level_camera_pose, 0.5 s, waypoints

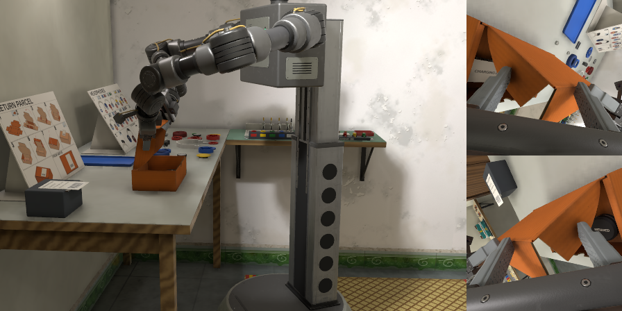R -268 283 1714, -28 64 -71, 24 76 60, 83. L -279 283 1567, -19 64 74, -16 -77 62, 83. Base. Camera 459, 0 22 98, 100 0 0
R433571678472564429524576560083 L430571642481564574484423562083 B500500500

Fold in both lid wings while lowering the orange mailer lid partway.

R435572678481563424516578561082 L433572641491564577492423563082
